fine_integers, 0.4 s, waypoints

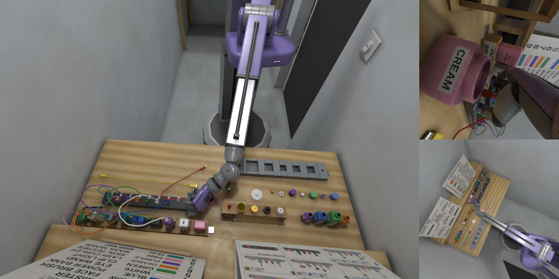R 798 -407 50, -21 -86 -47, 97 -22 -2, 0, tips 17 35 104, 19 60 104, 7 32 71, -8 29 64, -17 31 57. Base. Camera 1051 -312 891, -55 3 -83, 9 100 -2
79829,-40723,5043,17638,14211,-10717,0,1703,3485,10394,1896,6016,10400,675,3231,7052,-780,2904,6419,-1713,3074,5691,0,0,0

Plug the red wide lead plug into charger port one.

79670,-40824,4416,17670,14178,-10867,0,2126,5745,8763,2340,3907,8863,674,3235,7119,-850,2964,6328,-1635,3076,5769,-3,0,0
